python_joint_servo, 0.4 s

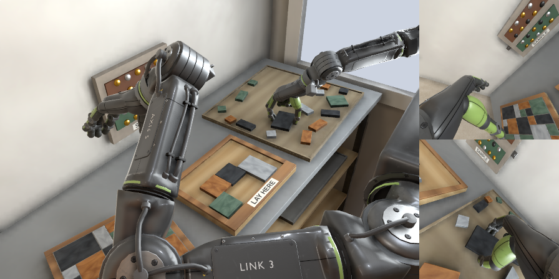R joints 86 76 -100 121 57 -49 45, 450 -295 24, 0 1 -100, 98 21 1, 54, tips 15 11 124, 24 80 125, 6 80 125, -10 40 63, -21 39 57. L joints 95 49 -64 112 55 -104 44, 513 259 275, 14 30 -94, -99 0 -15, 96, tips 15 12 123, 21 -106 124, 4 -106 125, -13 -107 122, -28 -104 102. Torso joints 369. Base. Camera 45 570 701, 50 -60 -63, -80 -60 -5
right.servo_j([1.506, 1.333, -1.741, 2.110, 0.986, -0.861, 0.791])
right.gripper.move(0.054)
right.move_thumb(0.015, 0.011, 0.124)
right.move_index(0.024, 0.080, 0.125)
right.move_middle(0.006, 0.080, 0.125)
right.move_ring(-0.010, 0.040, 0.063)
right.move_little(-0.021, 0.039, 0.057)
left.servo_j([1.655, 0.855, -1.113, 1.949, 0.957, -1.815, 0.767])
left.gripper.move(0.096)
left.move_thumb(0.015, 0.012, 0.123)
left.move_index(0.021, -0.106, 0.124)
left.move_middle(0.004, -0.106, 0.125)
left.move_ring(-0.013, -0.107, 0.122)
left.move_little(-0.028, -0.104, 0.102)
torso.move(0.369)
base.move(0.000, 0.000, 0.000)

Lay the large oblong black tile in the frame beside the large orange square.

right.servo_j([1.558, 1.281, -1.682, 2.152, 1.021, -0.988, 0.861])
right.gripper.move(0.039)
right.move_thumb(0.016, 0.025, 0.123)
right.move_index(0.023, 0.074, 0.125)
right.move_middle(0.006, 0.073, 0.124)
right.move_ring(-0.010, 0.040, 0.059)
right.move_little(-0.020, 0.039, 0.055)
